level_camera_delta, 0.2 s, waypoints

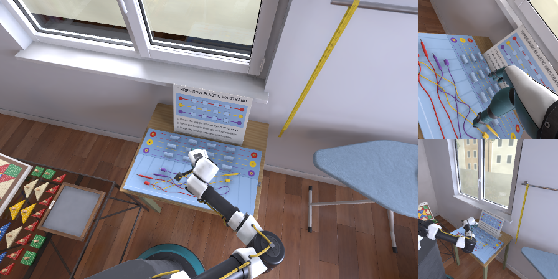R -67 929 375, 0 100 0, -36 0 93, 96, tips 15 -12 123, 21 106 124, 4 106 125, -13 107 122, -28 104 102. Base. Camera 1118, -1 88 48, 100 1 0

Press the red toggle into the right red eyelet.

R500500500500500500500 B494505554
